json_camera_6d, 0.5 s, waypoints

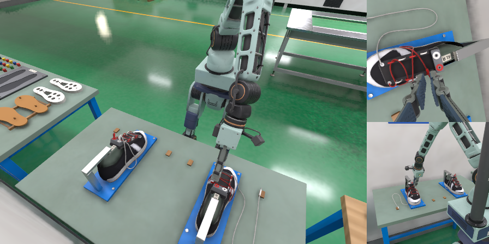R 112 173 603, -21 92 34, -40 24 -89, 12. Base. Camera 698, 2 -71 -71
{"arm": {"position": [0.112, 0.173, 0.603], "rotation": [0.891, 0.327, -0.316, -0.401, 0.236, -0.885], "gripper": 0.012}, "base": [0.000, 0.000, 0.000]}

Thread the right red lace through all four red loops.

{"arm": {"position": [0.089, 0.183, 0.610], "rotation": [0.891, 0.327, -0.315, -0.400, 0.237, -0.885], "gripper": 0.012}, "base": [0.000, 0.000, 0.000]}
